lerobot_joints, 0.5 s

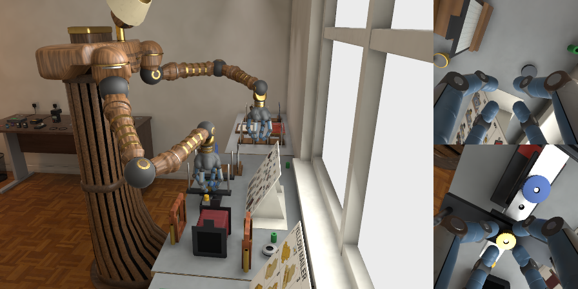R joints 62 59 -105 131 57 -99 86, 472 -185 118, 1 0 -100, 96 -27 1, 37, tips 0 -28 179, 28 0 179, 0 28 179, -28 0 179. L joints 45 90 -99 100 89 -81 -54, 698 217 237, 0 -1 -100, 33 95 -1, 38, tips 0 29 179, 29 0 179, 0 -29 179, -29 0 179. Torso joints 395. Base. Camera 728 -1551 835, -14 93 -34, 99 14 -2
{"right_j1.pos": 62.2, "right_j2.pos": 59.4, "right_j3.pos": -105.1, "right_j4.pos": 131.0, "right_j5.pos": 56.7, "right_j6.pos": -99.5, "right_j7.pos": 85.9, "right_grip.pos": 19, "right_thumb_x.pos": 0.0, "right_thumb_y.pos": -28.0, "right_thumb_z.pos": 178.6, "right_index_x.pos": 27.7, "right_index_y.pos": -0.5, "right_index_z.pos": 178.9, "right_middle_x.pos": 0.1, "right_middle_y.pos": 28.1, "right_middle_z.pos": 178.7, "right_ring_x.pos": -28.2, "right_ring_y.pos": 0.0, "right_ring_z.pos": 178.7, "left_j1.pos": 45.1, "left_j2.pos": 90.2, "left_j3.pos": -99.0, "left_j4.pos": 100.0, "left_j5.pos": 88.7, "left_j6.pos": -80.7, "left_j7.pos": -54.1, "left_grip.pos": 19, "left_thumb_x.pos": 0.0, "left_thumb_y.pos": 28.8, "left_thumb_z.pos": 179.0, "left_index_x.pos": 28.7, "left_index_y.pos": -0.1, "left_index_z.pos": 178.5, "left_middle_x.pos": 0.1, "left_middle_y.pos": -28.7, "left_middle_z.pos": 178.5, "left_ring_x.pos": -29.2, "left_ring_y.pos": -0.1, "left_ring_z.pos": 178.8, "t1.pos": 395.3, "forward.pos": 0.0, "left.pos": 0.0, "turn_left.pos": 0.0}

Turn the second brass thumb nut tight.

{"right_j1.pos": 58.5, "right_j2.pos": 70.8, "right_j3.pos": -109.7, "right_j4.pos": 130.9, "right_j5.pos": 62.4, "right_j6.pos": -88.4, "right_j7.pos": 36.2, "right_grip.pos": 19, "right_thumb_x.pos": 0.0, "right_thumb_y.pos": -28.3, "right_thumb_z.pos": 178.7, "right_index_x.pos": 27.5, "right_index_y.pos": -0.5, "right_index_z.pos": 179.1, "right_middle_x.pos": 0.0, "right_middle_y.pos": 28.6, "right_middle_z.pos": 178.9, "right_ring_x.pos": -28.8, "right_ring_y.pos": 0.0, "right_ring_z.pos": 178.7, "left_j1.pos": 45.1, "left_j2.pos": 90.2, "left_j3.pos": -99.1, "left_j4.pos": 100.0, "left_j5.pos": 88.7, "left_j6.pos": -80.7, "left_j7.pos": -54.0, "left_grip.pos": 20, "left_thumb_x.pos": 0.0, "left_thumb_y.pos": 29.1, "left_thumb_z.pos": 179.4, "left_index_x.pos": 29.0, "left_index_y.pos": -0.1, "left_index_z.pos": 178.7, "left_middle_x.pos": 0.1, "left_middle_y.pos": -29.1, "left_middle_z.pos": 178.7, "left_ring_x.pos": -29.2, "left_ring_y.pos": 0.0, "left_ring_z.pos": 178.7, "t1.pos": 395.7, "forward.pos": 0.1, "left.pos": -0.2, "turn_left.pos": 0.0}
